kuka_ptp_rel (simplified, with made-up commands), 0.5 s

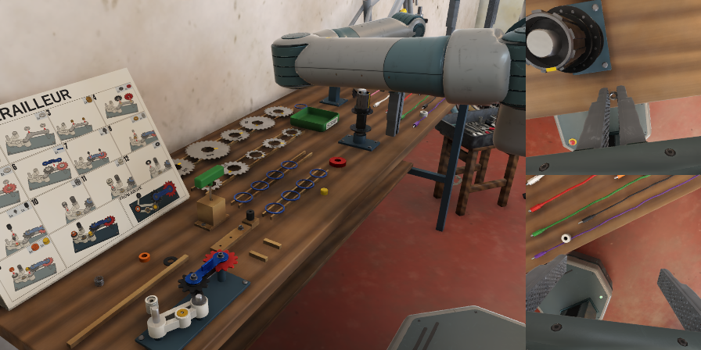R joints 126 94 -95 130 -71 115 -106, 326 -502 1008, 0 0 -100, -56 -83 0, 128. L joints 82 0 -89 115 83 -94 114, 391 -116 828, 1 -1 -100, 0 -100 1, 11. Torso joints 606. Base. Camera 3 1075 1323, 49 -74 -46, -83 -56 0

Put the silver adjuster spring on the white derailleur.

R: PTP_REL {A1 -0.01, A2 0.13, A3 -0.02, A4 -0.08, A5 -0.09, A6 0.01, A7 -0.21}
L: PTP_REL {A1 0.86, A2 16.39, A3 2.07, A4 12.28, A5 2.27, A6 -0.62, A7 -4.13}
L: GRIP(8.5)
